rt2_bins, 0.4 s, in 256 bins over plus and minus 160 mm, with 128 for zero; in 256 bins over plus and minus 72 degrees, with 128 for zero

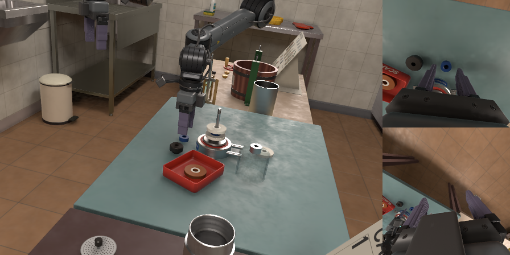R 370 -212 240, 0 0 -100, -50 -87 0, 94. L 354 121 45, -1 0 -100, -98 -18 1, 48. Camera 1213 515 492, -83 -36 -43, -45 89 12

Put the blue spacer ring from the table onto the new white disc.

0 128 128 128 128 128 128 0 128 127 119 128 128 128 126
